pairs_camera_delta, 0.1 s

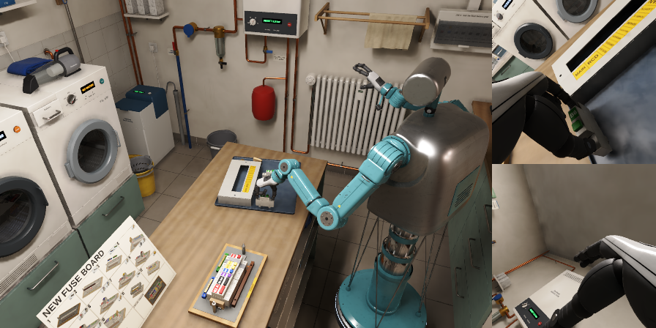R 562 -429 1807, -51 -29 81, -43 -73 -53, 96, tips 15 -12 123, 21 106 124, 4 106 125. L 87 151 1674, 3 81 59, 98 9 -18, 37, tips 15 -11 124, 15 -83 125, 6 -43 74. Base. Camera 2014, -3 -81 -58

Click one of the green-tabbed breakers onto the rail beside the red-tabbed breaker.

R: position x=+0 y=+0 z=+0 thumb thumb_x=+0 thumb_y=+0 thumb_z=+0 index index_x=+0 index_y=+0 index_z=+0 middle middle_x=+0 middle_y=+0 middle_z=+0 | L: position x=+0 y=+0 z=+0 grip=-7 thumb thumb_x=+0 thumb_y=-5 thumb_z=+0 index index_x=+0 index_y=+5 index_z=+0 middle middle_x=+0 middle_y=+0 middle_z=+0 | base forward=+0 left=+0 turn_left=+0.0
